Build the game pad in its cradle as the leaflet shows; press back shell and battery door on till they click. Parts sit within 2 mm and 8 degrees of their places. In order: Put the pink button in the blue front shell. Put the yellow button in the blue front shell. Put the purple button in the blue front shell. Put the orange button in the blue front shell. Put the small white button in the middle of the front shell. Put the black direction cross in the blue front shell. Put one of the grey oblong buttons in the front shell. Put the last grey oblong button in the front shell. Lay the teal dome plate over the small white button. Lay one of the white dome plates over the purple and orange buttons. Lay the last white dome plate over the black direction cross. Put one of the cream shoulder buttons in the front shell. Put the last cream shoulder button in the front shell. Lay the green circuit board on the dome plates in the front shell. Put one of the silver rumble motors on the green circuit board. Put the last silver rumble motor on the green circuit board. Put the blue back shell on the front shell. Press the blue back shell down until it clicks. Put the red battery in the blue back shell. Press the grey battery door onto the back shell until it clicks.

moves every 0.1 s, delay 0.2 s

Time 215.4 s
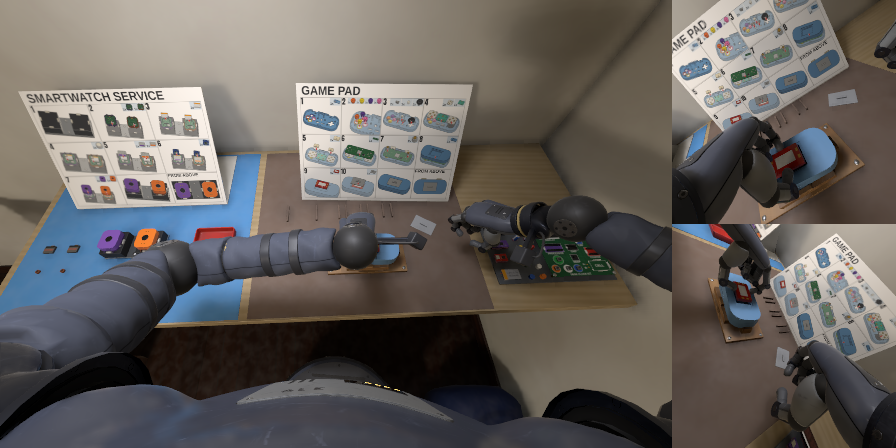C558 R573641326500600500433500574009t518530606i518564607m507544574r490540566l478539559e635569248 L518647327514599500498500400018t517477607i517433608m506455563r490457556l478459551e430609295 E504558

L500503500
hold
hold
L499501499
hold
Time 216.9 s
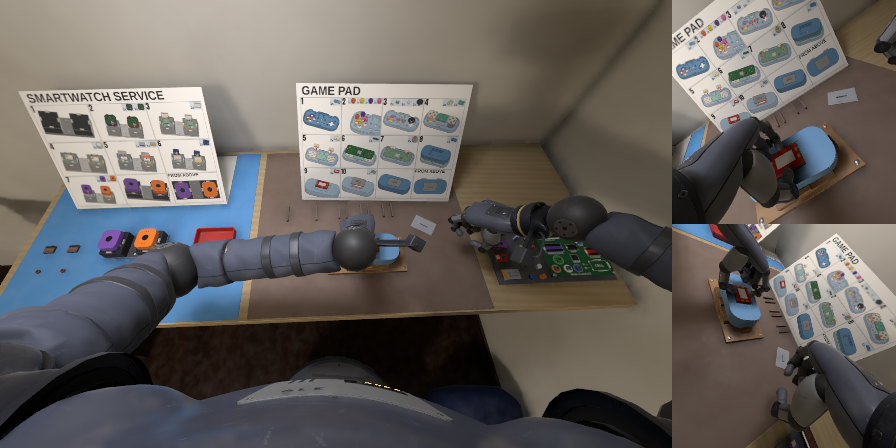C558 R573641326500600500433500574009t518530606i518564607m507544574r490540566l478539559e635569248 L518649327514599500497501400018t517477607i517432608m506455563r490457556l478459551e430610295 E504558

L499499500500498500500
L499499501500497500500
L500500501500499500500
L501500500500501500500t499491495i502510496
L500500500
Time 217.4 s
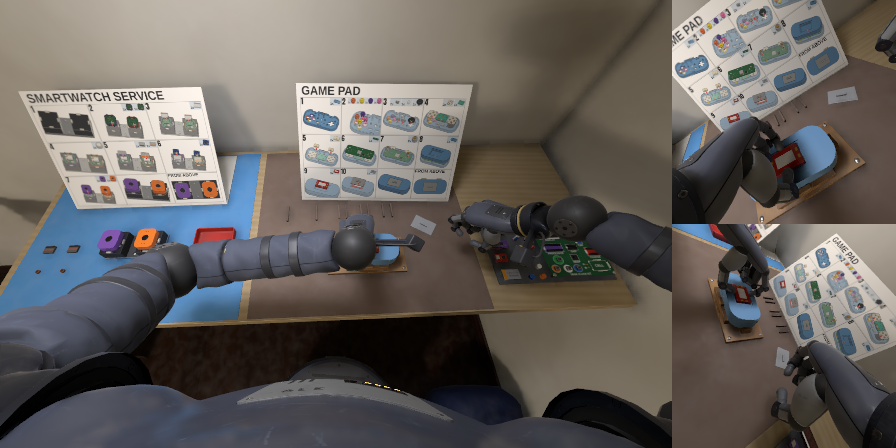C558 R573641326500600500433500574009t518530606i518564607m507544574r490540566l478539559e635569248 L518649327514599500498500400018t518477607i517433608m506455563r490457556l478459551e430610294 E504558

L500501501500501500500
hold
hold
hold
hold
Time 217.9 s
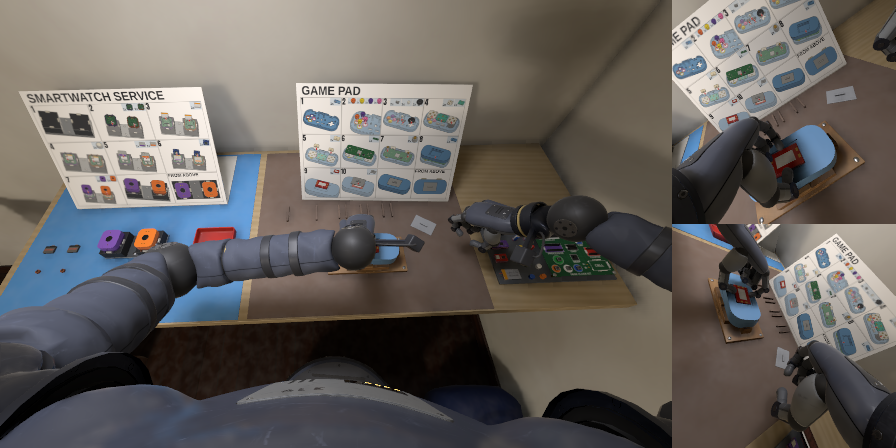C558 R573640326500600500433500574009t518530606i518564607m507544574r490540566l478539559e635569248 L518649327514599499496500400018t517476607i518432609m506455563r490457556l478459551e430610295 E504558

hold
L500499500500499500500
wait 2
L501500500
hold
L500501500
hold
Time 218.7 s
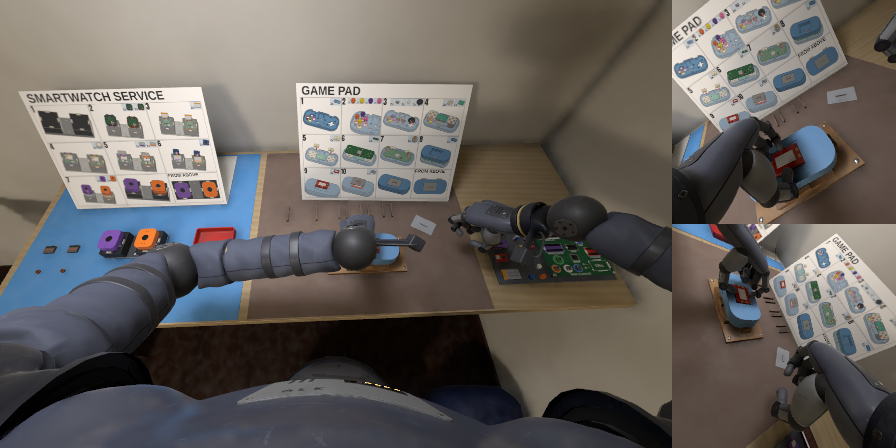C558 R573640326500600500433500574009t518530606i518564607m507544574r490540566l478539559e635569248 L518649327514599500497500400018t517476607i518432609m506455563r490457556l478459551e430610294 E504558

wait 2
Lt499496498i500506498
Lt500501500i500501500
Lt500502500i500498500
Lt500503500i500497500
Lt500503500i500496500
Lt500501500
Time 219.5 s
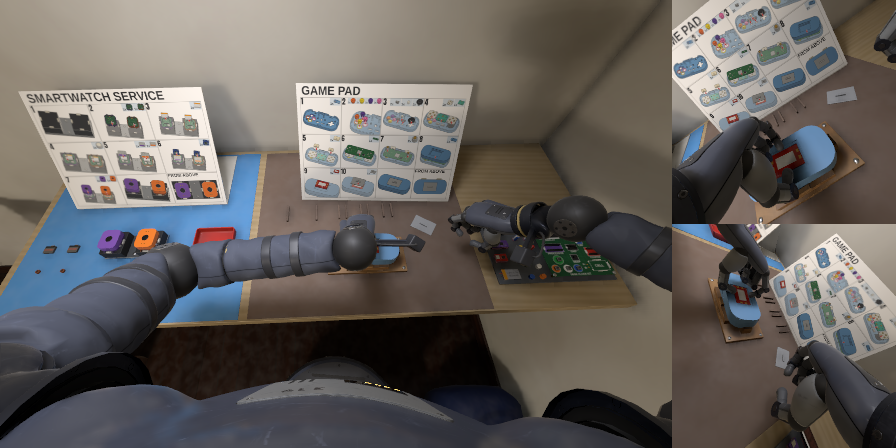C558 R573641326500600500433500574009t518530606i518564607m507544574r490540566l478539559e635569248 L518649327514599500497500400019t517477607i518432609m506455563r490457556l478459551e430610294 E504558

hold
Lt500499500i500498500
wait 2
R493502511500491500500t500497500i500503500 L496487500i500499501e497495505
R485506523500482500500 L489476499500501500500e490491508
R482512534500480500500 L472480499501508502500i499500500m500501504r500501502l500501501e469486505
R483518541500483500500 L456491497501516504500m500502507r500503504l501502505e448481498
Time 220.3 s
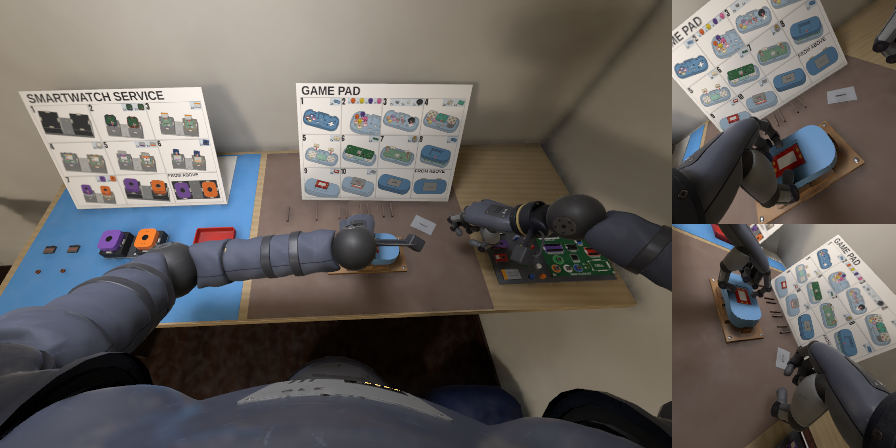C558 R572641328500600500429500570010t518529606i518565607m507544574r490540566l478539559e634570250 L517647327514599500497500400022t517479607i518428609m506455563r490457556l478459551e429609295 E504558

R482522541500490500500 L448496495501519504500i499501499m500502507r500502506l500501504e437476491
R482524536 L446497494501518503500m500501507r500501504l500501503e437472486
R485523523 L446498494501518503500m500500505l500500502
R488520510 L448498494501518504500r500500502
R493512503 L448498494501518504500l500500502
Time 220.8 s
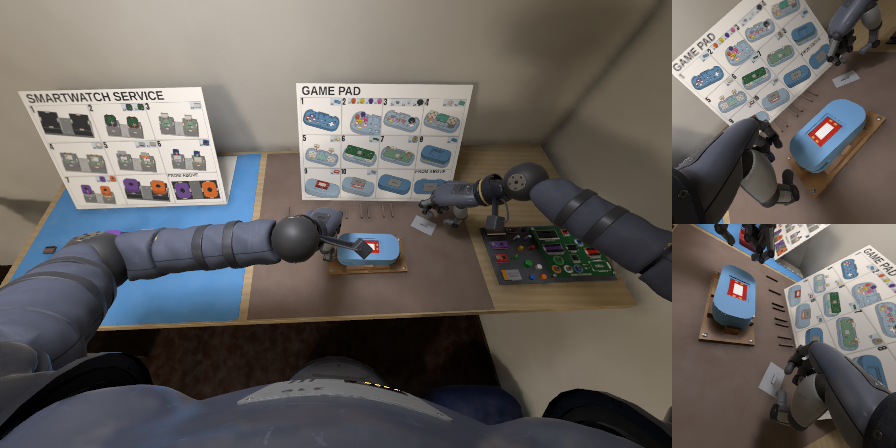C558 R563651348499600499414500551014t518527606i518567608m507544574r490540566l478539559e621584270 L495641324508600499472501404021t517478607i517428608m506457571r490460562l478460556e403598292 E504558

L449498495501517504500t500499500r500500502
L457499496501514503500r500500502l500500502
L469499497500510502500r500500502
L484500499500506501500l501500501
L495500500
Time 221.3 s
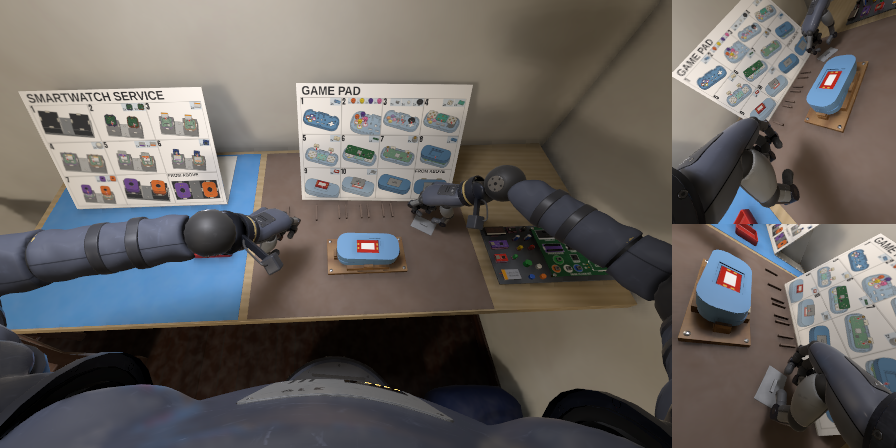C558 R559656351500600500414500551014t518527606i518567608m507544574r490540566l478539559e617587273 L468640322501600500443501418020t517478607i517428608m506457574r490460564l478461558e377579278 E504558

hold
hold
R499508499
R498515498500501500500
R498515498
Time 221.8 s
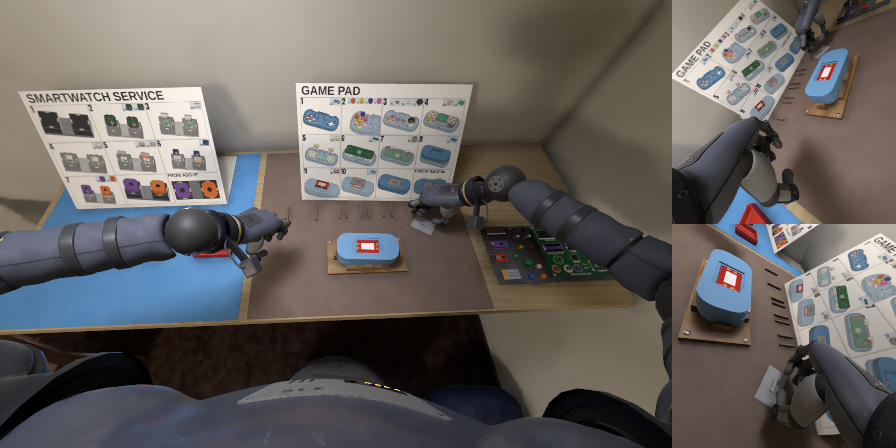C558 R559656351500600500414500551014t518527606i518567608m507544574r490540566l478539559e617587273 L463640321500600500439500421020t517477607i517428608m506457574r490460566l479460559e374576275 E504558

R499511499
R500506500
R500502500
hold
hold
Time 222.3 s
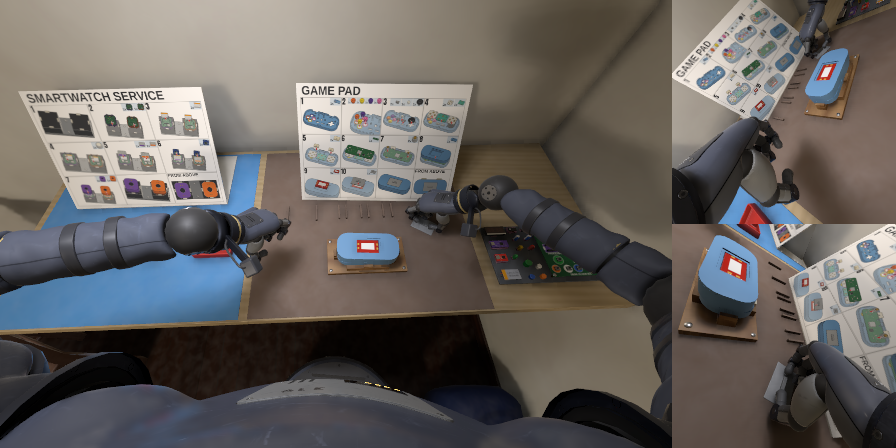C558 R559663350500600500415500552014t518527606i518567608m507544574r490540566l478539559e615590273 L463640321500600500439500421020t517477607i517428608m506457574r490460566l479460559e374576275 E504558

Rt500505500i500495500
hold
Ri500495500
Rt499500500i500499500
Rt500500499i500498499m500500499r500500499
Rt500501498i501497498m500500497r500500497l501500498
hold
